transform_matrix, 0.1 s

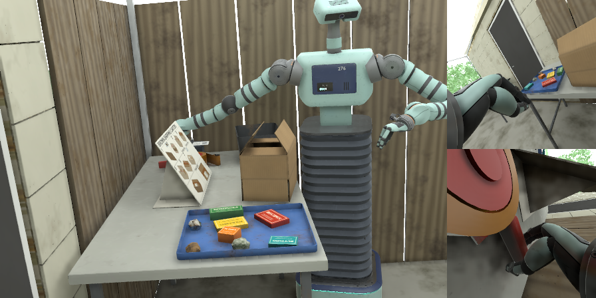R 111 -805 29, 18 -47 -87, 93 37 0, 46, tips 12 10 105, 18 68 106, 3 69 105. L 412 180 195, 24 -51 -82, -80 38 -47, 0, tips 10 -36 102, 18 -40 105, 3 -43 106. Base. Camera 2158 111 660, -92 -29 -25, -27 96 -8
right matrix: -0.316 0.931 0.184 0.111 0.806 0.365 -0.466 -0.805 -0.501 0.001 -0.865 0.029; gripper: 0.046; thumb: 0.012 0.010 0.105; index: 0.018 0.068 0.106; middle: 0.003 0.069 0.105
left matrix: -0.551 -0.801 0.237 0.412 -0.770 0.378 -0.514 0.180 0.322 -0.465 -0.824 0.195; gripper: 0.000; thumb: 0.010 -0.036 0.102; index: 0.018 -0.040 0.105; middle: 0.003 -0.043 0.106
base: 0.000 0.000 0.000

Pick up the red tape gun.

right matrix: -0.315 0.931 0.183 0.111 0.806 0.365 -0.466 -0.805 -0.501 0.001 -0.866 0.029; gripper: 0.036; thumb: 0.012 0.016 0.105; index: 0.018 0.063 0.106; middle: 0.003 0.064 0.105
left matrix: -0.550 -0.801 0.236 0.412 -0.770 0.377 -0.514 0.179 0.323 -0.465 -0.824 0.195; thumb: 0.011 -0.037 0.102; index: 0.018 -0.039 0.104; middle: 0.003 -0.040 0.104
